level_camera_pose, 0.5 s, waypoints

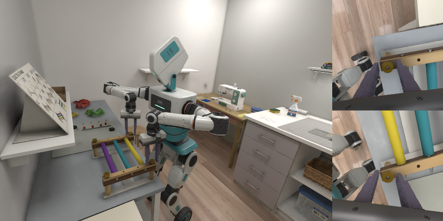R -208 575 1046, 0 100 0, -100 0 -8, 44. L -36 575 750, 1 100 0, -88 0 -47, 44. Base. Camera 709, 2 35 94, 100 -7 0
R448644511500600500400500492044 L491644437501600500412500453044 B500500500

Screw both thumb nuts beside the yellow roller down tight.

R448644512500600500459500409044 L491644438500600500499500400044
